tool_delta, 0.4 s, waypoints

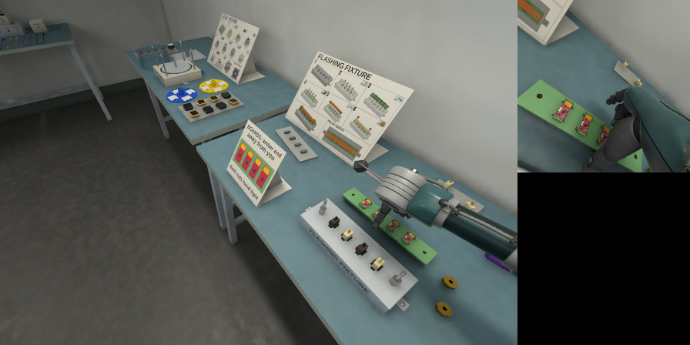R 359 539 367, 3 100 1, 83 -3 56, 72, tips 15 -12 123, 15 105 124, 6 43 74, -10 40 66, -22 39 60. Base. Camera 595, 0 71 70, 100 0 0

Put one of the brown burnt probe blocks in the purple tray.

R494461469500500500475t501515502i500478502m500500500r500500500l500500500 B500500500
